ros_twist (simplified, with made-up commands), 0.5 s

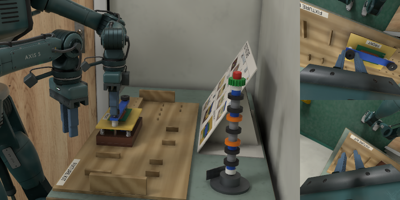R 345 -248 156, 0 1 -100, -70 71 1, 23. L 398 7 122, 0 -1 -100, -9 100 -1, 27. Base. Camera 669 -1205 557, -13 94 -31, 99 14 1

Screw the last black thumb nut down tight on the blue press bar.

right_twist: {linear: {x: 0.000, y: 0.000, z: 0.000}, angular: {x: 0.00, y: 0.00, z: 0.00}}
right_gripper: {position: 0.023}
left_twist: {linear: {x: 0.000, y: 0.001, z: -0.001}, angular: {x: -0.01, y: -0.01, z: -2.06}}
left_gripper: {position: 0.017}
cmd_vel: {linear: {x: 0.000, y: 0.000}, angular: {z: 0.000}}
